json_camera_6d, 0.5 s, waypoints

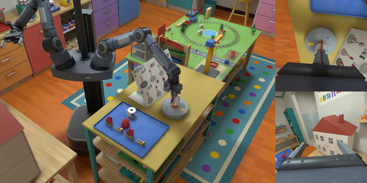R -863 -318 1746, 13 70 -70, -99 15 -3, 110. L 243 25 1744, 10 65 75, -80 -39 45, 5. Base. Camera 1328, 0 -76 -65
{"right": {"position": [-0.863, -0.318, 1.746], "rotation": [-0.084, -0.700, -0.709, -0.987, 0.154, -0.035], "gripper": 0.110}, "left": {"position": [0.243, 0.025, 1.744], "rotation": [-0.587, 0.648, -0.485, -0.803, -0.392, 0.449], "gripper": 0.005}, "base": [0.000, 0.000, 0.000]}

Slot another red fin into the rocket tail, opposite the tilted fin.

{"right": {"position": [-0.862, -0.318, 1.746], "rotation": [-0.085, -0.700, -0.709, -0.987, 0.155, -0.035], "gripper": 0.110}, "left": {"position": [0.240, 0.034, 1.750], "rotation": [-0.588, 0.648, -0.485, -0.803, -0.392, 0.449], "gripper": 0.000}, "base": [0.000, 0.000, 0.000]}
